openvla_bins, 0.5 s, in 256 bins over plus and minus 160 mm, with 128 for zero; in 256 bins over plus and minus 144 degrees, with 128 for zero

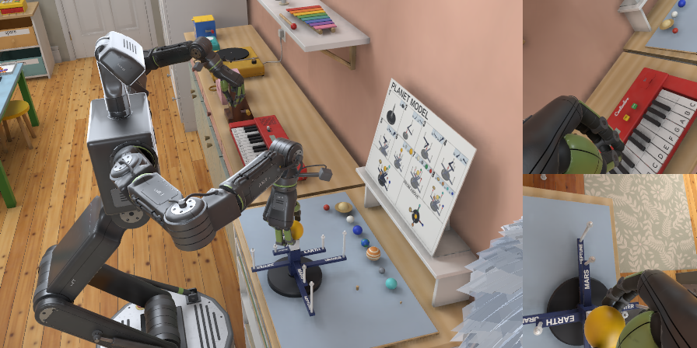R 81 142 1320, 25 51 82, -36 84 -41, 48, tips 15 14 124, 24 77 125, 6 78 125, -10 42 56, -22 42 51. L -99 -254 1849, 5 84 55, -98 -6 19, 0, tips 15 -43 124, 24 -51 125, 5 -51 125, -10 -41 61, -22 -40 55. Base. Camera 1802, -5 -84 -54

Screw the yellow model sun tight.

130 128 128 126 87 102 159 129 125 128 128 133 128 128 132 128 128 127 134 128 126 132 128 128 128 128 128 128 1 128 128 128 128 128 128 128 128 128 128 128 128 128 128 128 128 128 128
